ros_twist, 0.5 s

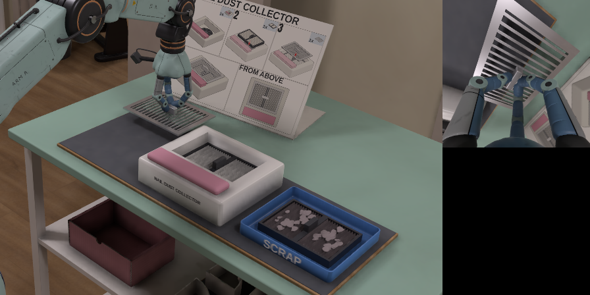R 639 80 866, 1 0 -100, 100 0 1, 7, tips 0 -16 145, 5 8 142, -5 8 142. Base. Camera -545 -1011 1701, 68 53 -51, 65 -76 7

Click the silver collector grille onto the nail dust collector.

twist: {linear: {x: -0.059, y: -0.137, z: 0.115}, angular: {x: 0.00, y: 0.00, z: 0.00}}
gripper: {position: 0.023}
thumb: {thumb_x: 0.000, thumb_y: 0.000, thumb_z: 0.000}
index: {index_x: 0.006, index_y: -0.001, index_z: 0.004}
middle: {middle_x: -0.004, middle_y: -0.003, middle_z: 0.004}
cmd_vel: {linear: {x: 0.000, y: 0.000}, angular: {z: 0.000}}
